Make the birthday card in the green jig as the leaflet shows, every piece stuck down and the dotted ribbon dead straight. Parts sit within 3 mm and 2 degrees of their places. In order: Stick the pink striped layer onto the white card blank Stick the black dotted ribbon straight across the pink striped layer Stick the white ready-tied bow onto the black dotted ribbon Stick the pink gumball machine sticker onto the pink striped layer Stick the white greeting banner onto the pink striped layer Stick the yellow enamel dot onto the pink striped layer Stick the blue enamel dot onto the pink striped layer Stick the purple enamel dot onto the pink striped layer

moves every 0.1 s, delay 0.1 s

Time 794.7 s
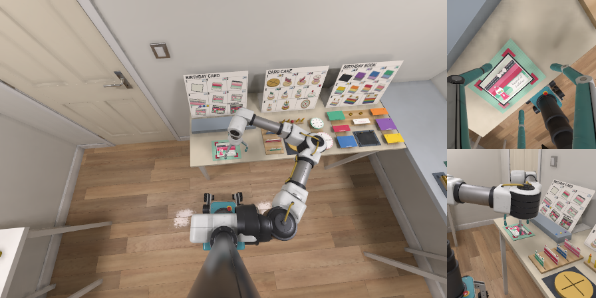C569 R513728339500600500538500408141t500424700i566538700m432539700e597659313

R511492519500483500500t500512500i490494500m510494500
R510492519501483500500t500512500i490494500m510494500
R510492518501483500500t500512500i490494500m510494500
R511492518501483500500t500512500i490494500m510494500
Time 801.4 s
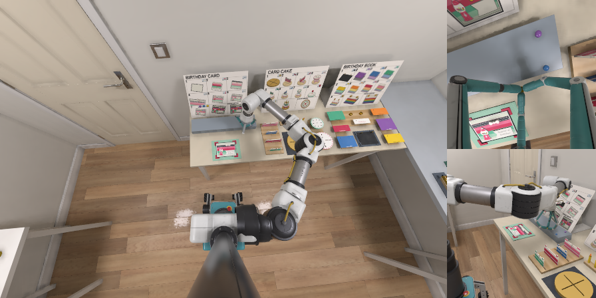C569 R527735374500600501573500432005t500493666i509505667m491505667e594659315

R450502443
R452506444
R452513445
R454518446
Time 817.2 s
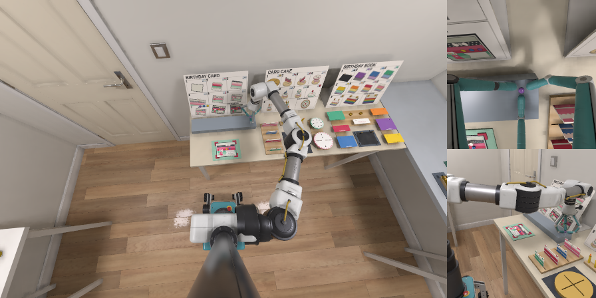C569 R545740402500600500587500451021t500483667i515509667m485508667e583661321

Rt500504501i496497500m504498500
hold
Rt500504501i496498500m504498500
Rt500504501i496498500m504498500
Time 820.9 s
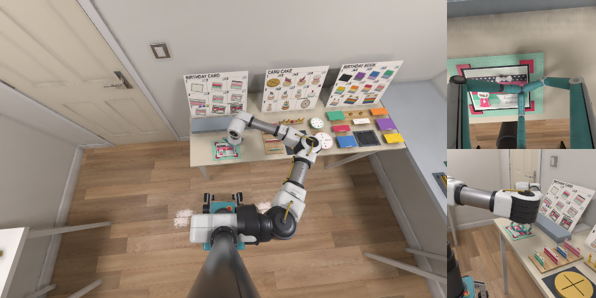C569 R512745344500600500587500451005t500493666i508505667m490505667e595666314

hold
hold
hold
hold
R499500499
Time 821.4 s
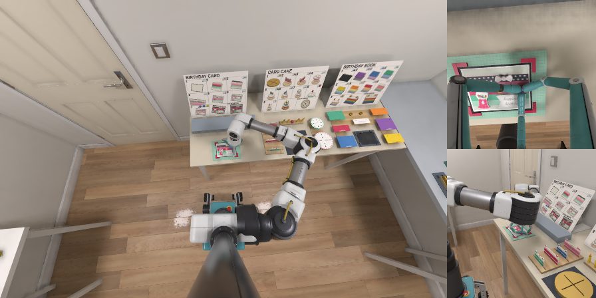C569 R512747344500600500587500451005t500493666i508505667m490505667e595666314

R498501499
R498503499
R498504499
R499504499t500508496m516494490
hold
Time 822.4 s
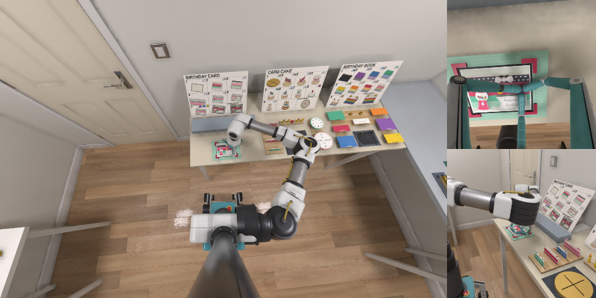C569 R511748344500600500587500451005t500493666i508505667m490506667e595667314

R499498499t500497500i502501500m498501500
R499498499
hold
hold
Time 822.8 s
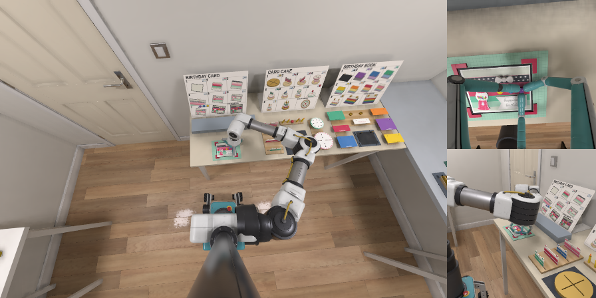C569 R511747344500600500587500451010t500490666i510506667m488507667e594667314

Rt500499501i501501500m501500500
Rt500498501
R499498499t500498501
R499496499
R499491499
R498485498
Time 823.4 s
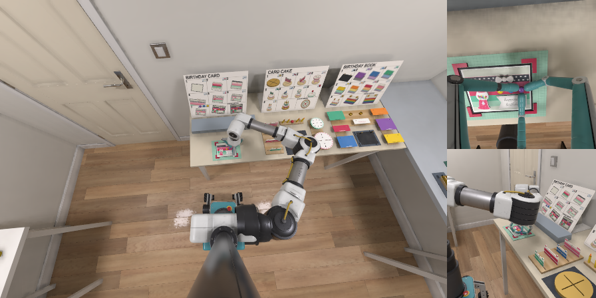C569 R511747344500600500587500451012t500488667i511506667m489507667e595666314

R495476496t500494500i505503500m495503500
R491468492t500488500i510505500m490505500
R485459488t500484500i514508500m486508500
R481452484t500484513i515508513m485508513e490477509
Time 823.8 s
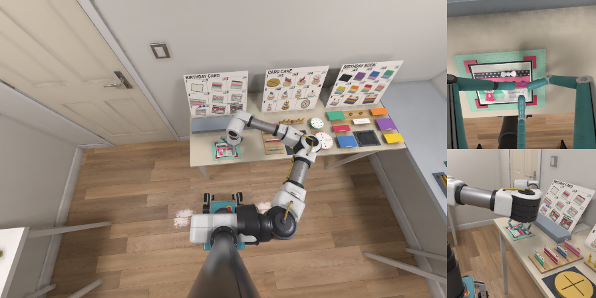C569 R509738342500600500587500451035t500475667i520512668m480512667e594663315

R478449482t500488516i510506515m490506515
R478449482i506503512m494503512
R480455483
R484464487
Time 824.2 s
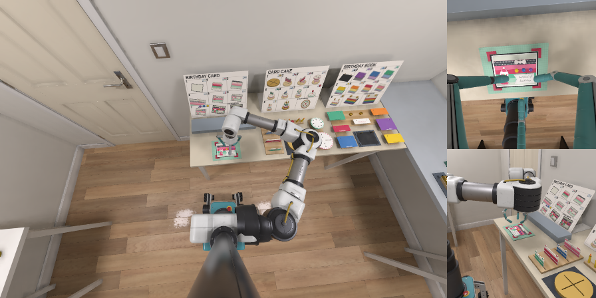C569 R503722337500600500587500451060t500463683i532518683m468518683e589655318

R489477491
R494487495
hold
hold
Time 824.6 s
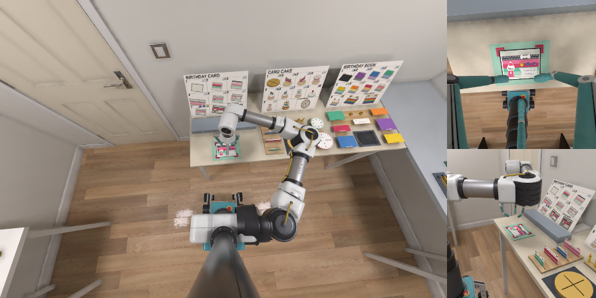C569 R500716335500600500587500451060t500463683i532518683m468518683e587652320

hold
hold
hold
hold
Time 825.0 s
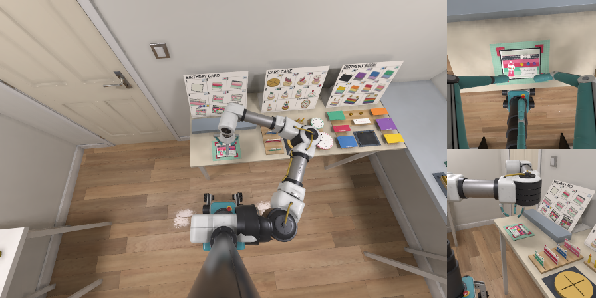C569 R500716335500600500587500451060t500463683i532518683m468518683e587652320

hold
hold
hold
hold
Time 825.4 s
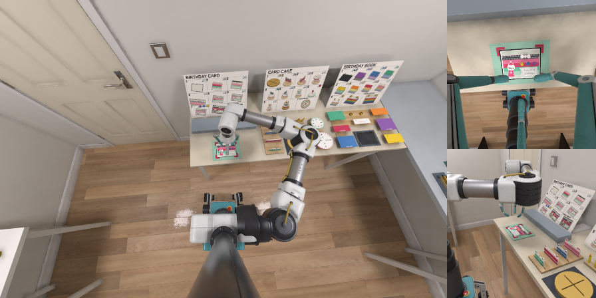C569 R500716335500600500587500451060t500463683i532518683m468518683e587652320

done
